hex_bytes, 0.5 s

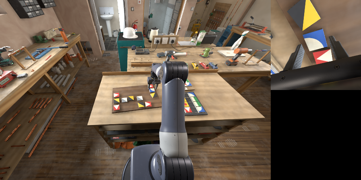R 160 623 617, -1 100 1, -100 0 -7, 58. Base. Camera 674, 0 72 69, 100 0 0

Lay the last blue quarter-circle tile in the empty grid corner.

7F17FD8F98158097EE790800800800
